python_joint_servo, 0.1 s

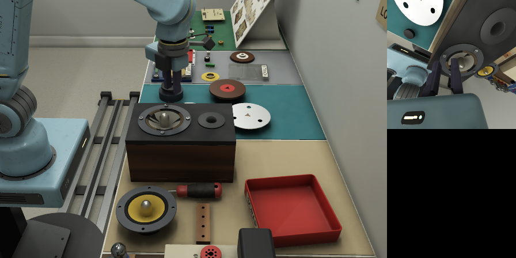R joints 0 13 -5 102 -20 76 106, 497 -32 186, 1 -1 -100, 74 -67 1, 20. Torso joints 381. Base. Camera 570 -805 641, -3 80 -60, 100 4 -1
arm.servo_j([-0.006, 0.221, -0.091, 1.788, -0.356, 1.327, 1.845])
arm.gripper.move(0.020)
torso.move(0.381)
base.move(0.000, 0.000, 0.000)

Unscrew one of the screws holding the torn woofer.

arm.servo_j([-0.006, 0.211, -0.093, 1.844, -0.337, 1.270, 1.862])
